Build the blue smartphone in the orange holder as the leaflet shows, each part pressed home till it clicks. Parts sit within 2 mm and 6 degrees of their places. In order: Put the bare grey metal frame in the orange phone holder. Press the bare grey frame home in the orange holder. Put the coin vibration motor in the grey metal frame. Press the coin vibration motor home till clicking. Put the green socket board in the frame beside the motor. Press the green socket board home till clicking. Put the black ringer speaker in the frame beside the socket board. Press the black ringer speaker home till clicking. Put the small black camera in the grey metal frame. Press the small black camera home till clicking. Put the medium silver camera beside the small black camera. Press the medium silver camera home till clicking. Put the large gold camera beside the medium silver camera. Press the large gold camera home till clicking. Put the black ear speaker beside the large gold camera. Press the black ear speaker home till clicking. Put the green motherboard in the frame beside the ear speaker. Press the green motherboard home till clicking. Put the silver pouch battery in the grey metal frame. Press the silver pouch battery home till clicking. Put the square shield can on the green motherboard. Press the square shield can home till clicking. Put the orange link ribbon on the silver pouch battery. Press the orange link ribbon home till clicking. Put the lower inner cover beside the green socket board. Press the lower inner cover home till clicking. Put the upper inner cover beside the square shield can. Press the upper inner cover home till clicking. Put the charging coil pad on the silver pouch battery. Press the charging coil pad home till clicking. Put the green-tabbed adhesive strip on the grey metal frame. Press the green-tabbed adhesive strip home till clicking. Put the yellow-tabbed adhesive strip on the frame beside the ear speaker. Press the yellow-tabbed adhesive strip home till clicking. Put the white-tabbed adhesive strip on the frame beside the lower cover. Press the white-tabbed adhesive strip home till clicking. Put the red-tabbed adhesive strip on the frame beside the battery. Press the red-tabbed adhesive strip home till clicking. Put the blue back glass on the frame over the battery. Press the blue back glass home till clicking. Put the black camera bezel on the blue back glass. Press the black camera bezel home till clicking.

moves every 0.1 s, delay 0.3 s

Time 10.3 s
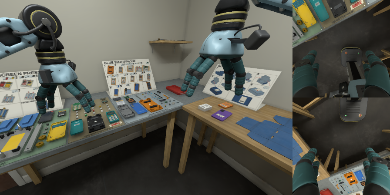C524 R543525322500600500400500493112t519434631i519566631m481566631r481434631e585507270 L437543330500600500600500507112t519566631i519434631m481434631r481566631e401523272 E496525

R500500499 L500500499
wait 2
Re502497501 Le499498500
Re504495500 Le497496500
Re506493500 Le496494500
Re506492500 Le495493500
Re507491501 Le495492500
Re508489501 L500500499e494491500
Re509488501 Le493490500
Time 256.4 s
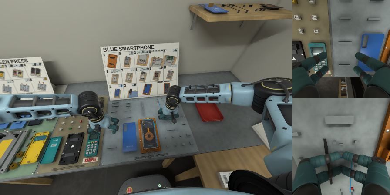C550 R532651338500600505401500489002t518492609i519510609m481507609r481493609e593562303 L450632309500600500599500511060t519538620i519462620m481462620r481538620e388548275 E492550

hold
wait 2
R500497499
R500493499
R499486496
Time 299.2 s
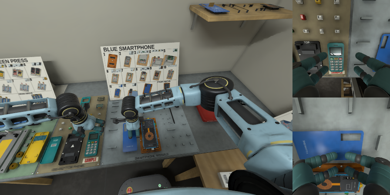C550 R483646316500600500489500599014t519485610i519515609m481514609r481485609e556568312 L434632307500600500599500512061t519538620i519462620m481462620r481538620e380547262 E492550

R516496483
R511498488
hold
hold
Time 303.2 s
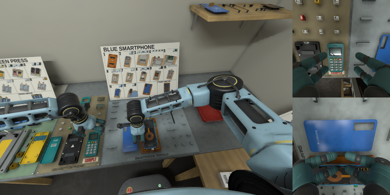C550 R489644309500600500489500599014t519485610i519515609m481515612r481484612e562566312 L434632308500600500599500512061t519538620i519462620m481462620r481538620e380547262 E492550

hold
hold
R506499502500496500500t500497500i500503500m500504500r500496500 L508501500
R512498507500492500500 L518503501
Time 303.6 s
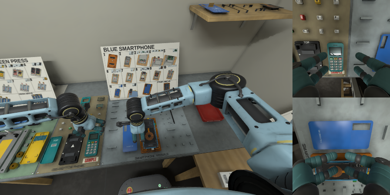C550 R489641310500600500489500599014t519485610i519515609m481514609r481485609e563565312 L434632308500600500599500512061t519538620i519462620m481462620r481538620e380547262 E492550

R522497515500484500500 L534505503
R531496522500478500500e526488498 L549508505
R538494526500472500500 L561510507
R542493529500470500500 L567511507
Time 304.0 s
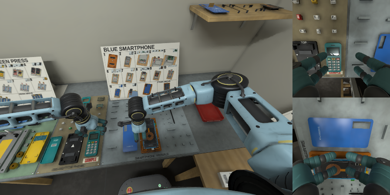C550 R493641312500600500480500598019t519482610i519517609m481518609r481482610e566564312 L439633308500600500599500512061t519538620i519462620m481462620r481538620e383548267 E492550

R544493530500469500500 L567511507
R544493531500468500500 L563510506
R544493531501468500500 L551509504e540509528
R543493531501468499500 L537507503e531506519
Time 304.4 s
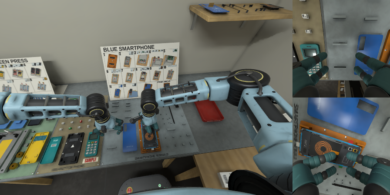C550 R506639321500600500448500586020t519482610i519518609m481518609r481481610e578560310 L460637311499600500599501512061t519538620i519462620m481462620r481538620e397550283 E492550

R543493530500468499500 L523506502
R543493531500467499500 L514505501
R543493531500467500500
R543493531501467500500e517495490 L502502499
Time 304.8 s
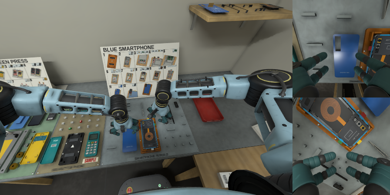C550 R521637332499600500420500560020t519482610i519518609m481518609r481481610e588557306 L474640312499600500599501512061t519538620i519462620m481462620r481538620e409553291 E492550

R543493530501468499500e516494490
R543493530501469499500e512495492
R539493528500471499500e509496494
R534494524500474499500
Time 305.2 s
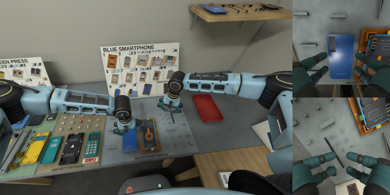C550 R536635343499600500403499525020t519482610i519518609m481518609r481481610e596555301 L476641312500600500599500512061t519538620i519462620m481462620r481538620e410554292 E492550

R526495518500480499500
R517496512501486500500
R509498506
hold
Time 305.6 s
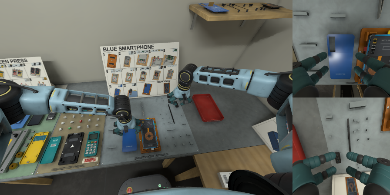C550 R547632352499600499400499496020t519482610i519518609m481518609r481481610e598553299 L476640312500600500599500512061t519538620i519462620m481462620r481538620e410553292 E492550

R501499500500499499500
hold
hold
hold
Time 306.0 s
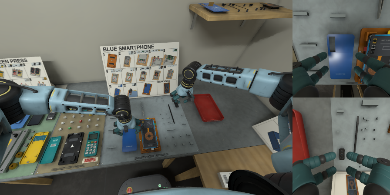C550 R551632354499600500401499487020t519482610i519518609m481518609r481481610e599554299 L476640312500600500599500512061t519538620i519462620m481462620r481538620e410553292 E492550

hold
R498499498
L498500499
hold
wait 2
